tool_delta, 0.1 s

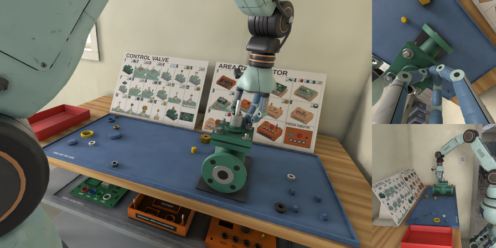R 186 217 519, 0 100 0, 99 1 -16, 7, tips 0 -12 146, 9 -8 142, 8 4 137. Base. Camera 1238, 3 41 91, 100 -6 0

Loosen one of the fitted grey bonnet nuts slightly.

R499503501500500500493t500497501i496511505m486499510 B500500500
